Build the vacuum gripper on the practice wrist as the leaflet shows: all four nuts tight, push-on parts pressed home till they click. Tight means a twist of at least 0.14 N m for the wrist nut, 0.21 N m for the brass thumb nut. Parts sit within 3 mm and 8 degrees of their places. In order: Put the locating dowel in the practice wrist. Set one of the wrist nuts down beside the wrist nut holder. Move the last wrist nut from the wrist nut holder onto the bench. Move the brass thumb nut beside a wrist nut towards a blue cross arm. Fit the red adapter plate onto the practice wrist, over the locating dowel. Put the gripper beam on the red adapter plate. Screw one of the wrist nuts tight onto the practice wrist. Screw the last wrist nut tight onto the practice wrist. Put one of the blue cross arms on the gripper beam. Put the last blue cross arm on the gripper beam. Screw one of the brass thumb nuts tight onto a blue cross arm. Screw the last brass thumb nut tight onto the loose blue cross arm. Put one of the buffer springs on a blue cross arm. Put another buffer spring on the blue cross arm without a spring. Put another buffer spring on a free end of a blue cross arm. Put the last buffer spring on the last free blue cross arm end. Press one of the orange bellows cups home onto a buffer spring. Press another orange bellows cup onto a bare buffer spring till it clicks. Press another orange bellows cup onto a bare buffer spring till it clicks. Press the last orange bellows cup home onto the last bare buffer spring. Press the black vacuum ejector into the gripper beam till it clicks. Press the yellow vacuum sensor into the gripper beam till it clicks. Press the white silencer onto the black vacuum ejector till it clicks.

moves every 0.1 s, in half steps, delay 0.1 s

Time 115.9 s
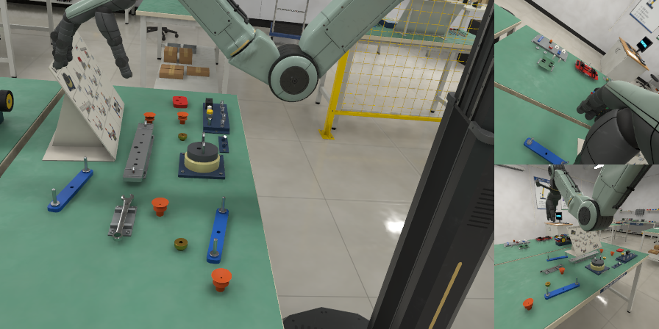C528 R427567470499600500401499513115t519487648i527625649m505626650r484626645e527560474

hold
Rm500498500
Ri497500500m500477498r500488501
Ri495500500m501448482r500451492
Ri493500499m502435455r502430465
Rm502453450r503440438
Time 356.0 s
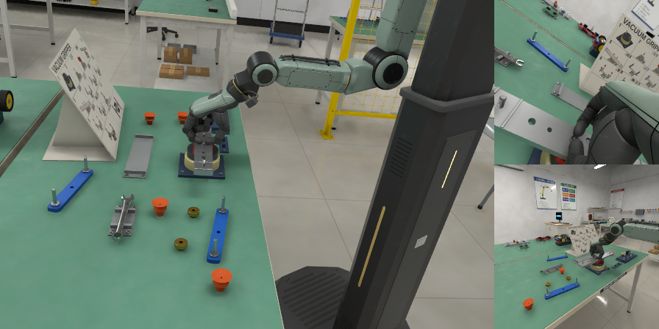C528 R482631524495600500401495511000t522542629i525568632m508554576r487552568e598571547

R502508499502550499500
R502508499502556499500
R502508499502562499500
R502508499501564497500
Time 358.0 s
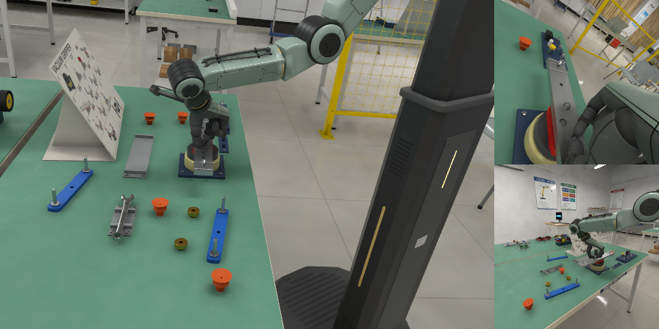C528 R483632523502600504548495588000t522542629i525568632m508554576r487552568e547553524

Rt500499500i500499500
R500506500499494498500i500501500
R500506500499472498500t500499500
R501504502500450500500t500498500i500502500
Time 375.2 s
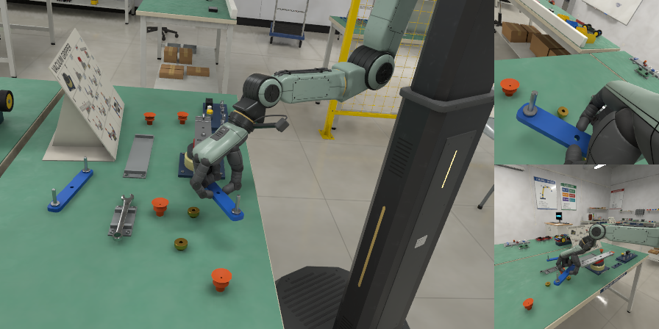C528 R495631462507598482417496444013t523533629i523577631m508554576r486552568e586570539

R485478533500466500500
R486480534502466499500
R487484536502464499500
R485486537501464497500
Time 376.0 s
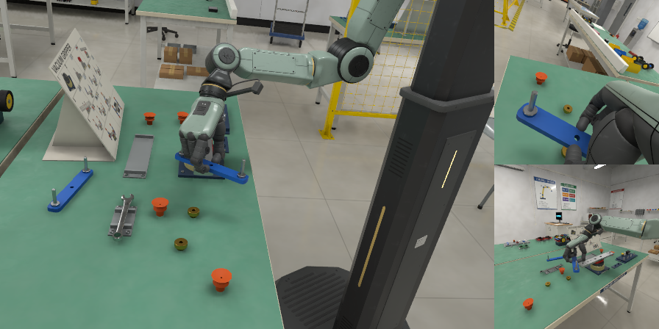C528 R489623479516598490461497408013t523533629i523577631m508554576r486552568e568565539

R488494538502466499500
R486496539502466499500
R489498539502466499500
R490500538502466499500
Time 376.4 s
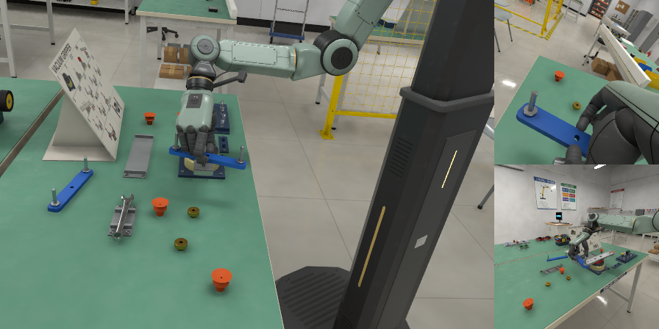C528 R486623487518598494483497401013t523533629i523577631m508554576r486552568e560562539

R493508532502468499500
R495514522502472499500
R497510511502484499500
hold
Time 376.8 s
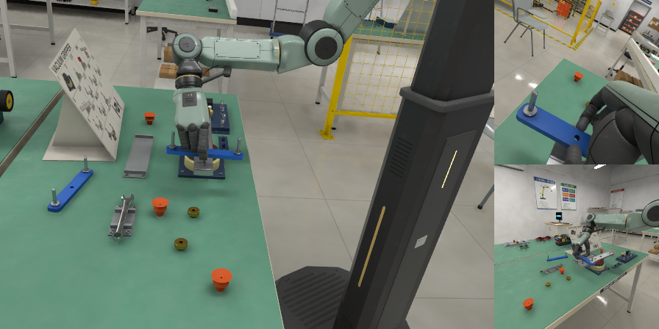C528 R485625494519598499508498400013t523533629i523577631m508554576r486552568e550557539

R501498502500500500500
hold
R502500499
R502508499
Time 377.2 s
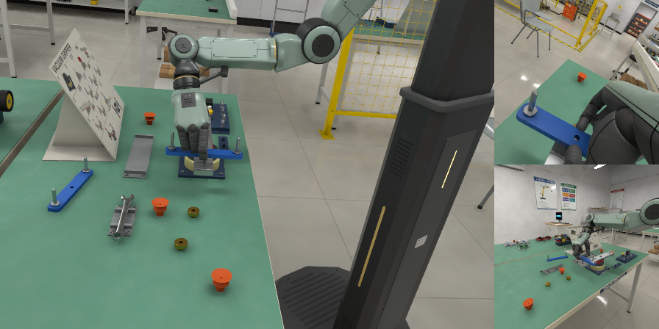C528 R484625495519598500510498400013t523533629i523577631m508554576r486552568e549557539

R502516499502498499500
R502518499
R499514498
hold
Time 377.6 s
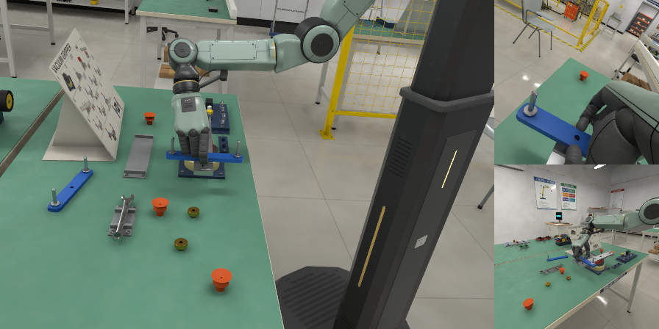C528 R484628494520598501510498401013t523533629i523577631m508554576r486552568e547556539

hold
hold
R501508502
R501516502
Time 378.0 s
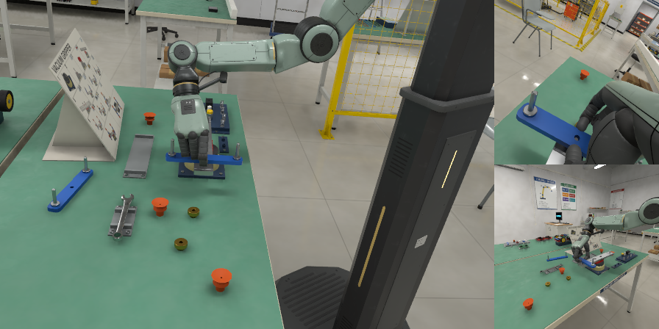C528 R484629494520598501510498401013t523533629i523577631m508554576r486552568e547556538

R498514501
R500512500
hold
R501500502
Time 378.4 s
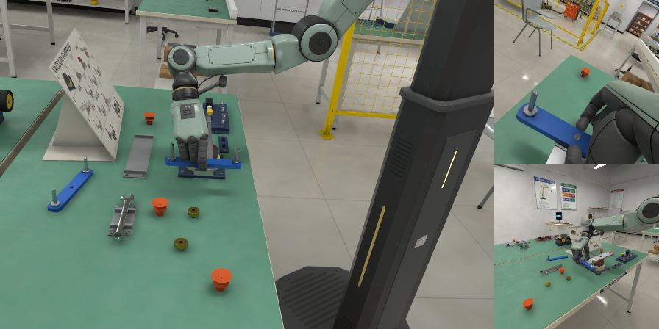C528 R484632494520598501510498401013t523533629i523577631m508554576r486552568e546555538

hold
hold
R500500500t500507497i502492497
Rt500501500i500499500
Rt500499500i500501500
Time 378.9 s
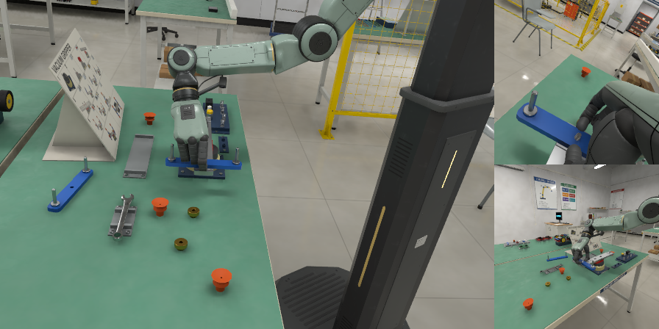C528 R484632494520598501510499401013t523533629i524577631m508554576r486552568e546555538

hold
Rt500498500i500500499
Rt500498500i500501500
Rt500494501i499505499m500500501r500500501
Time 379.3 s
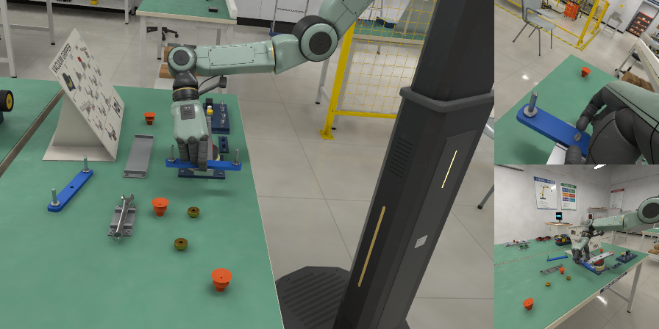C528 R484632494520598501510499401015t523532629i523579631m508554576r486552568e546555538

Rt500492501i499510499m500499506r500498505
Rt499492501i499508499m500498509r501497508
Rt499497499i499504500m500498509r501497508
Rt500501499m500500507r500499506
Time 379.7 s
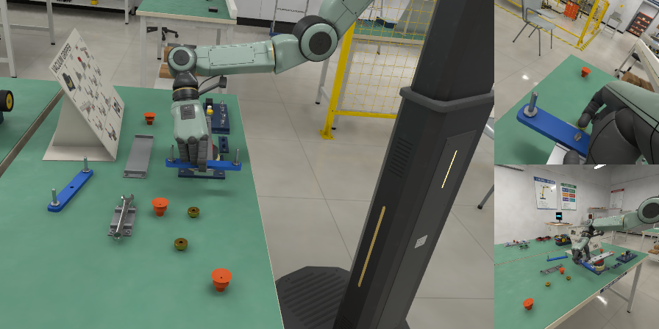C528 R484632494520598501510499401027t523524630i522587630m508553581r486550572e546555538

Ri500499500m500501505r500500504
hold
hold
R500492500
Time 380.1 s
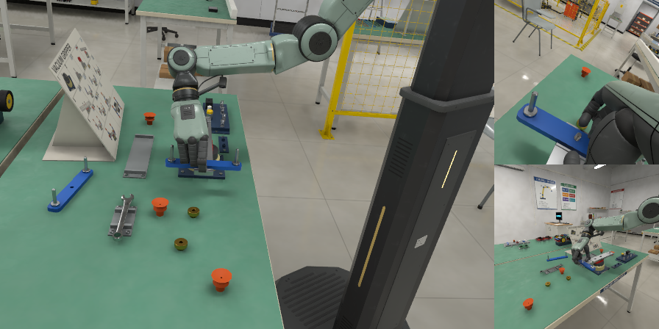C528 R484632494520598501510498401026t522525629i522587630m508553589r487549579e546555538

R501478502
R501472502
R500472500
R500480500
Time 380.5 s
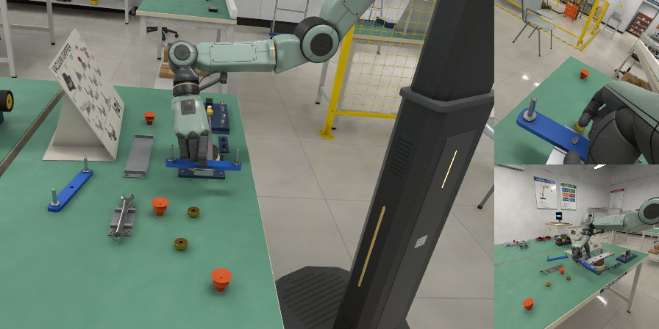C528 R484628495519598501510498401026t522525629i522587630m508553589r487549579e548556539

R500492500
hold
hold
R488480500498512501500
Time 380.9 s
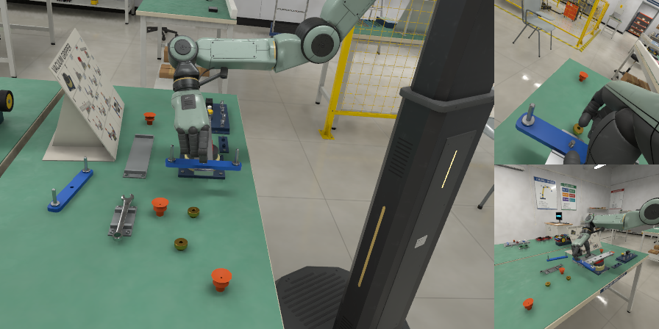C528 R484626495520598501510498401026t522525629i522587630m508553589r487549579e548556539

R472460500499526503500
R451450499500538504500
R434448500499548505500
R425446499499552505500
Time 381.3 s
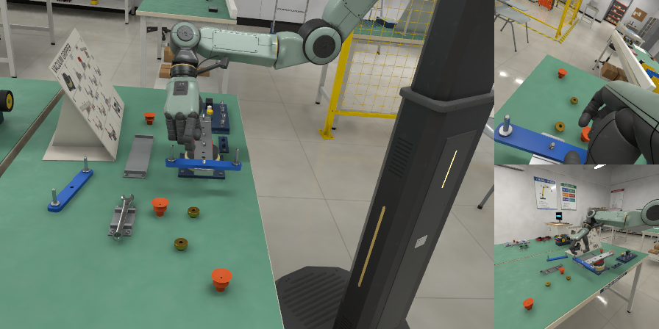C528 R474615494516599495482498402026t522525629i522587630m508553589r487549579e550557540

R421448496501552506500
R419448497501552506500
R419448497501554506500
R418446496504554507500
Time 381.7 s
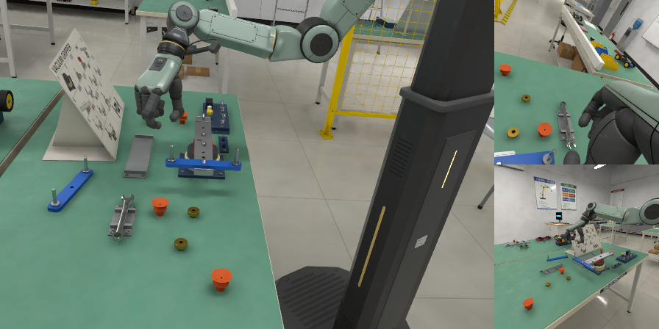C528 R458605493510599491449497414026t522525629i522587630m508553589r487549579e548556540

R418446496504554507500
R418446496504554507500
R418448496506552506500
R418448496506552506500
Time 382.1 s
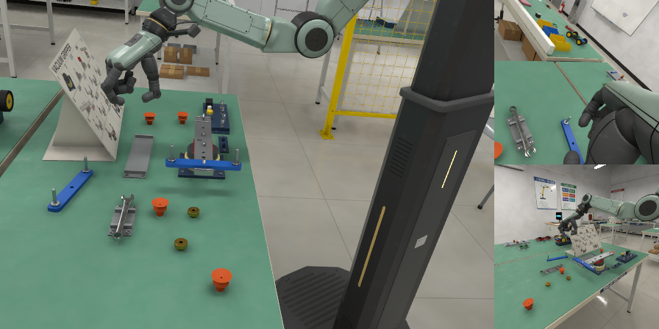C528 R437592492502600491416497445026t522525629i522587630m508553589r487549579e541551535

R417448494506554506500
R417446494508554505500
R417446494509554504500
R422450495509550504500
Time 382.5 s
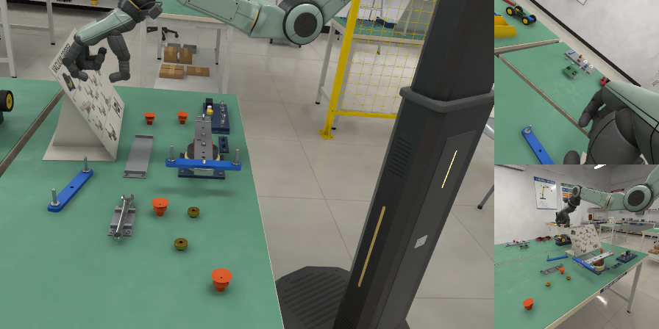C528 R418580491497600495401496483026t522525629i522587630m508553589r487549579e530540527

R431456495507544503500
R449466496507534503500
R465474500507524503500
R483486499504512502500
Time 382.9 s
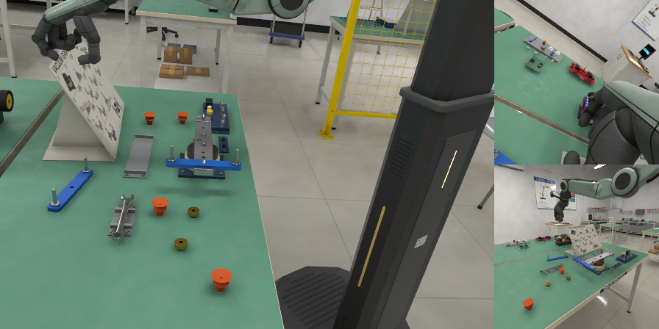C528 R406572490495600500401495510026t522525629i522587630m508553589r487549579e520526520

R496496498501504502500
hold
hold
hold
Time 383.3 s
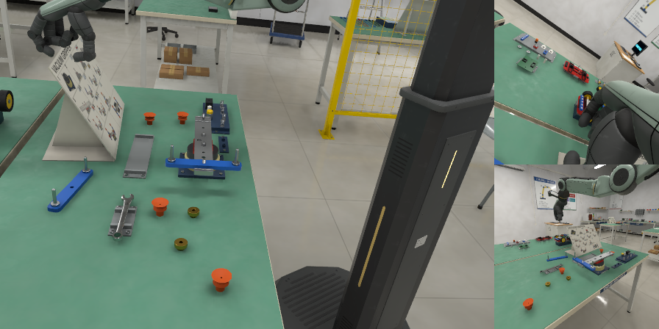C528 R405572490495600500401495512026t522525629i522587630m508553589r487549579e520525519

R500504500
R501514502e500514500
R501524502e500526500
R501532502e500534500
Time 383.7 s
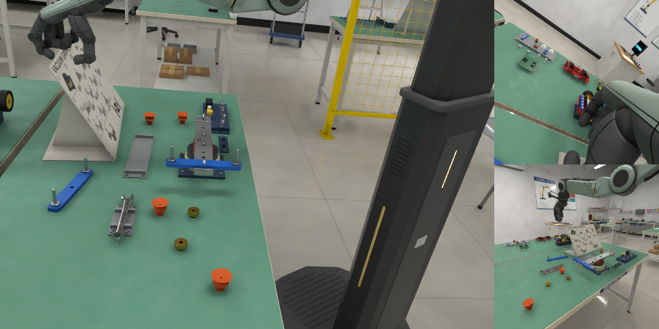C528 R406575490495600501401495512026t522525629i522587630m508553589r487549579e520528519

R498538501e500536500
R500548500e500540500
R500546500e500540500
R500542500e500540500
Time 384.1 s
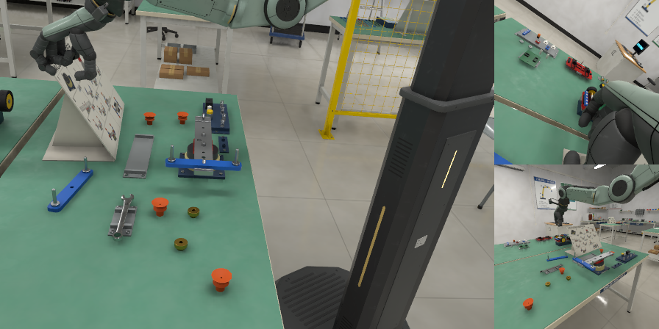C528 R405584490495600501401495512026t522525629i522587630m508553589r487549579e520534519

R500538500e500540500
R502538499e500542500
R502540499e500542500
R500542500e500542500
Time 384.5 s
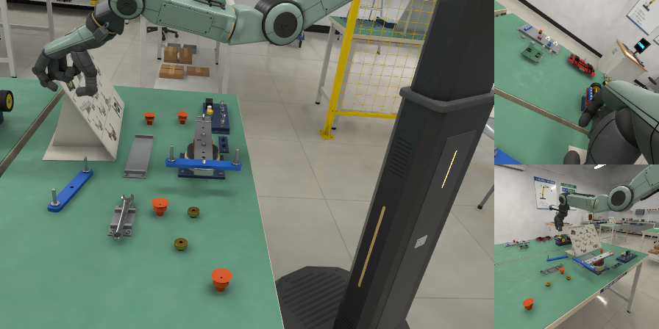C528 R405593490495600501401495512026t522525629i522587630m508553589r487549579e520543519

R501542502e500542500
R501538502e500540500
R500536500e500538500
R500538500e500538500
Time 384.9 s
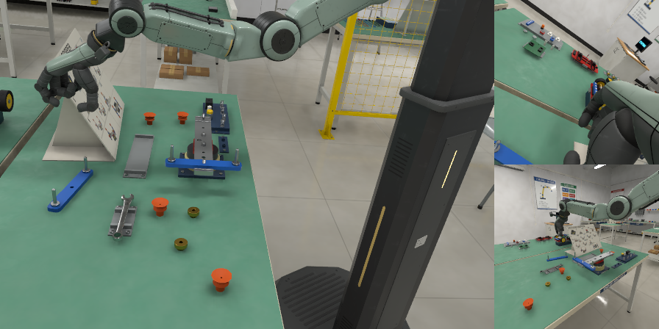C528 R405603490495600501401495512026t522525629i522587630m508553589r487549579e520555519

R500538500e500538500
R500538500e500538500
R500538500e500540500
R500538500e500542500
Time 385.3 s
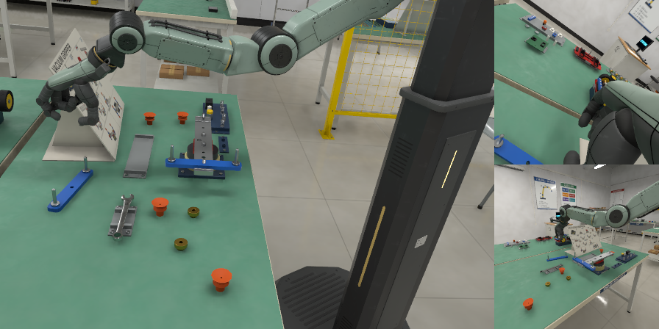C528 R405611490495600501401495512026t522525629i522587630m508553589r487549579e520561519

R500542500e500542500
R500540500e500542500
R501540502e500542500
R501538502e500540500
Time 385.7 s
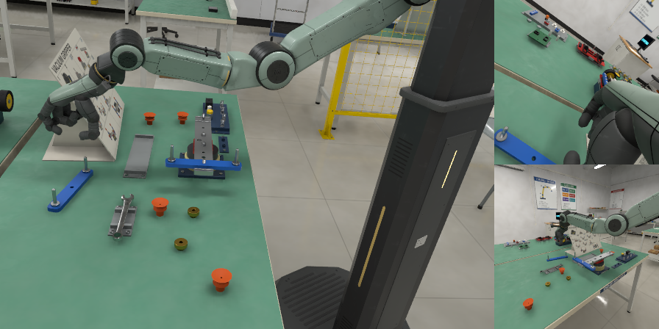C528 R405621490495600501401495512026t522525629i522587630m508553589r487549579e520573519

R500538500e500540500
R500538500e500542500
R502536499e500542500
R500528500e500536500
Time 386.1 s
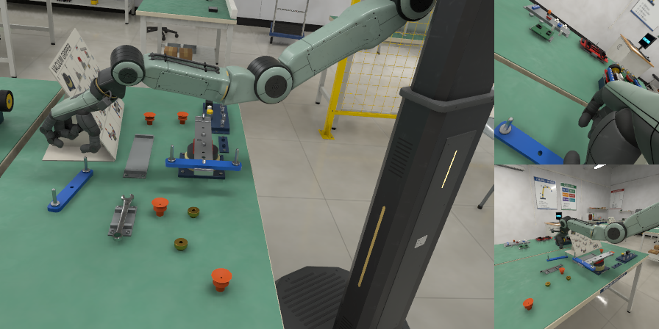C528 R405629490495600501401495512026t522525629i522587630m508553589r487549579e520580519

R500516500e500522500
R500506500e500508500
hold
hold
hold
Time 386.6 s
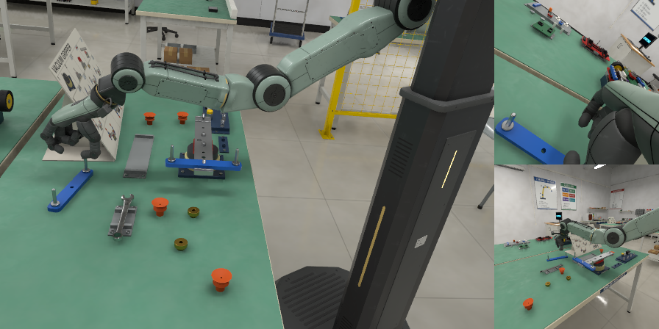C528 R405632490494600501401494512026t522525629i522587630m508553589r487549579e520585519

R501514502
R501524502
R501518502
hold
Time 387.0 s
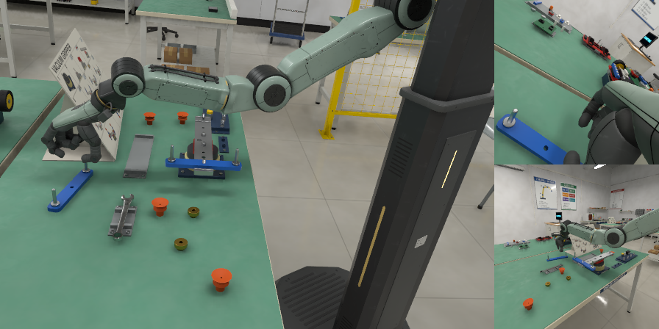C528 R405635490495600501401495512026t522525629i522587630m508553589r487549579e520585519

hold
hold
R499520494499500498500
R499542487
R499554482
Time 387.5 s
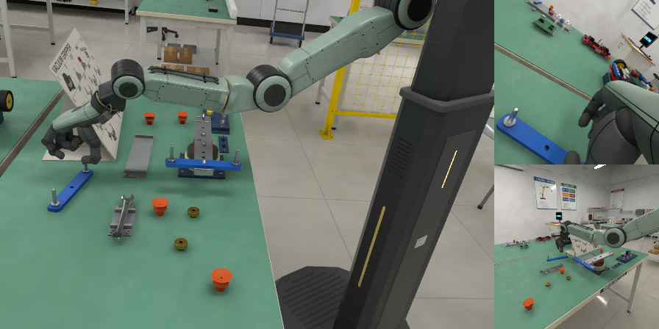C528 R405637490495600500401495512026t522525629i522587630m508553589r487549579e520585519

R496556481
R497548488
R500536493
R501532497
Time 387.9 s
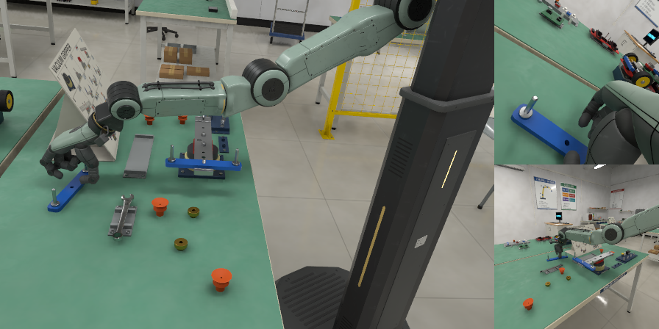C528 R405648486496600500401496512026t522525629i522587630m508553589r487549579e517580517

R500528500
R500516500500500500500
hold
hold
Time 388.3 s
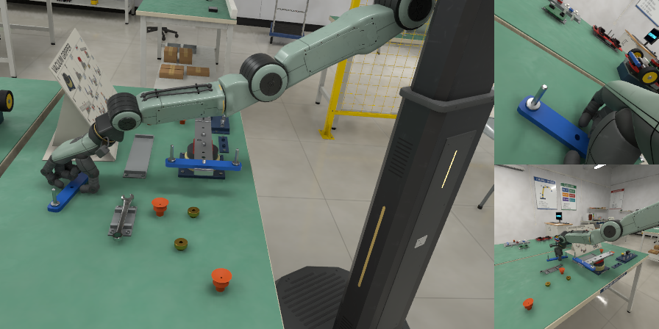C528 R405654486496600500401496512026t522525629i522587630m508553589r487549579e516577516

Rt500502500i500498500
Rt500505500i501495500
hold
Rt500504500i501495500
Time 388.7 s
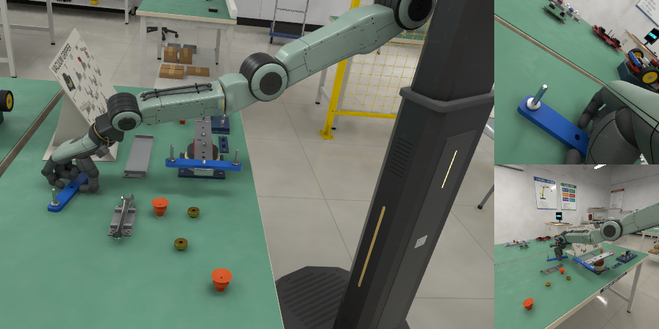C528 R405654486496600500401496512021t522528629i523584630m508553589r487549579e516577516

Ri500495500
Rt500502500i500495500
Rt500502500i501495500
Rt500503500i500500499
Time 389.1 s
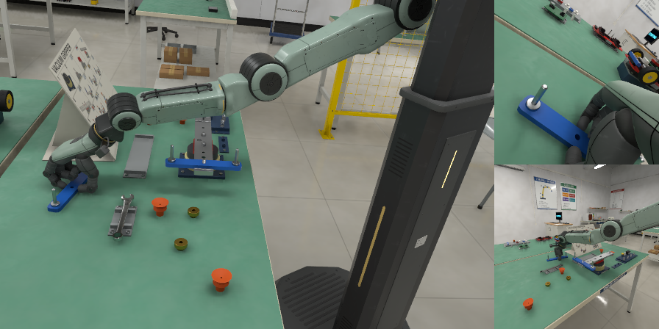C528 R405654486496600500401496512015t522532629i523578630m508553589r487549579e516577516

Rt500501499i500498499
Rt500507498i501492497m500500497r500500497
Rt501512496i502487495m500500496
Rt501513495i502487494r500500496
R500498500t502515495i503485494m500500496r500500497
R500488500m500500496r500500497
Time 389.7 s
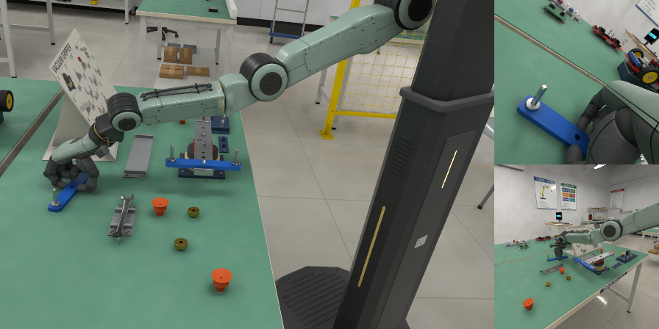C528 R405654486496600500401496512013t522533628i523577630m508553585r487549576e516577516

R500480500t501514494i503485493m500500496r500500497
R500484500m500500496r500501497
R500492500
Rm500500497r500501497
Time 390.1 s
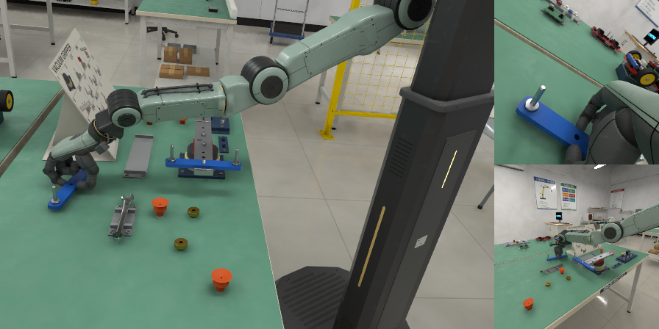C528 R405652486496600500401496511013t523533629i524577631m508553581r487549572e517579517

Rm500500497r500501497
R500496500
R500492500m500501498r500501498
R500484500e499486498
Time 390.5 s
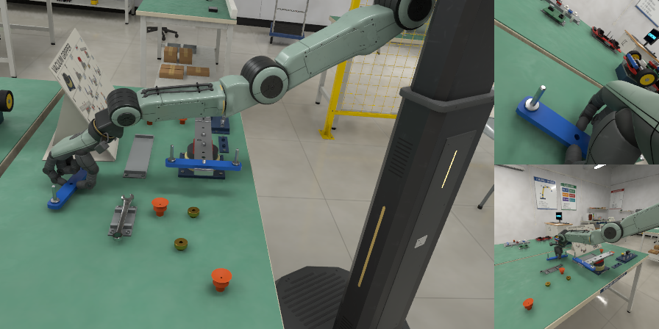C528 R405651486496600500401496512013t523533629i524577631m508553577r487550569e517579517

R500476500e499472498
R500466500e499462498
R503460501e502462499
R502450499e503462501
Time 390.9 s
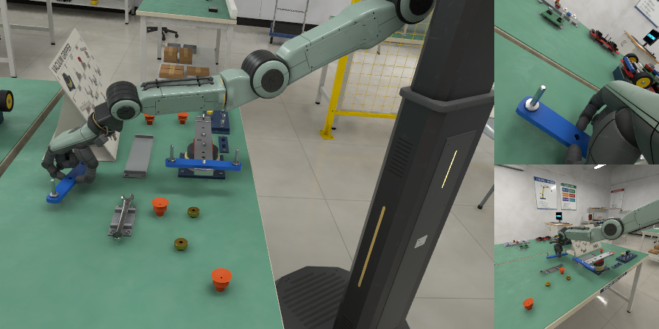C528 R405646486496600500401496512013t523533629i524577631m508554576r487551568e517574516

R500446500e503464501
R500452500e500464500
R501464502e500462500
R501464502e500460500
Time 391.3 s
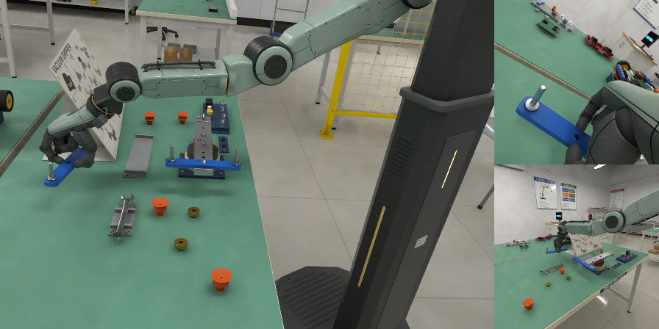C528 R405634486496600500401496512013t523533629i524577631m508554576r487551568e517564517

R500458500e500460500
R500460500e500460500
R502458499e500462500
R501460502e500460500
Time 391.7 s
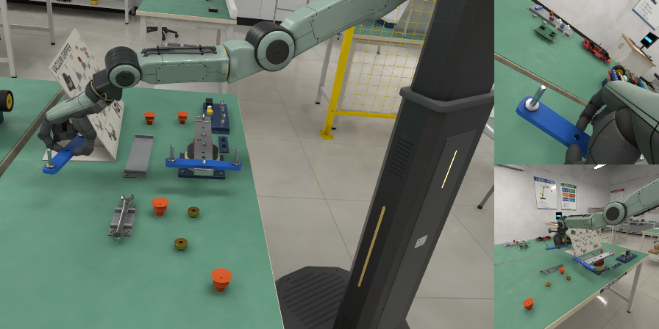C528 R405627486496600500401496512013t523533629i524577631m508554576r487551568e517557517

R501458502e500458500
R501456502e500458500
R500456500e499458498
R502460499e499458498
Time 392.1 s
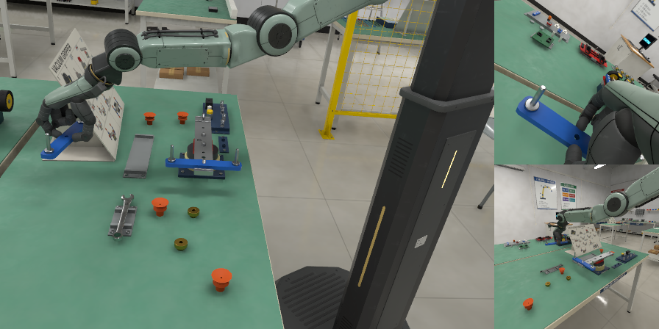C528 R405617486496600500401496512013t523533629i524577631m508554576r487551568e517548517

R502456499e500458500
R500456500e500456500
R500456500e500458500
R501460502e500460500
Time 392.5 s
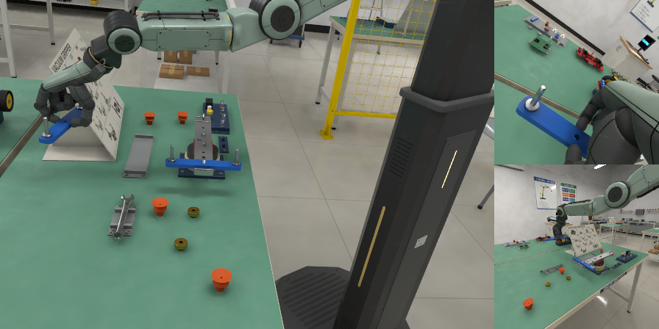C528 R405608486496600500401496512013t523533629i524577631m508554576r487551568e517538517

R500460500e500458500
R500460500e500460500
R500458500e500462500
R503460501e500462500
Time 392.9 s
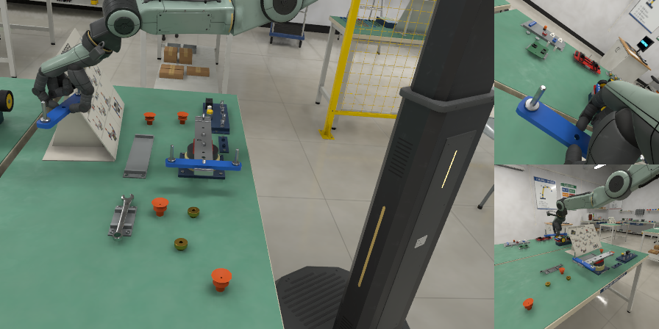C528 R405598486496600500401496512013t523533629i524577631m508554576r487551568e517527517

R501464502e499456498
R500474500e496456498
R500484500e497472499
R500492500
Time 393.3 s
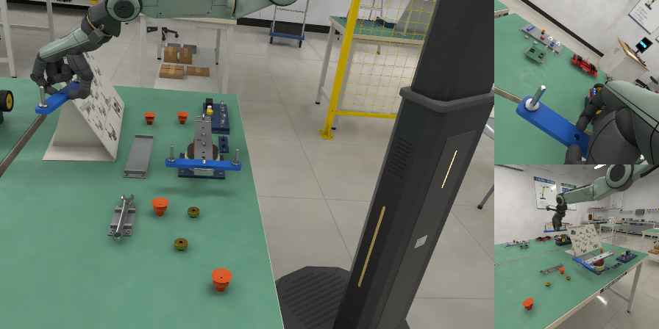C528 R405592486496600500401496512013t523533629i524577631m508554576r487551568e517520517

hold
hold
hold
R516504516500508500500
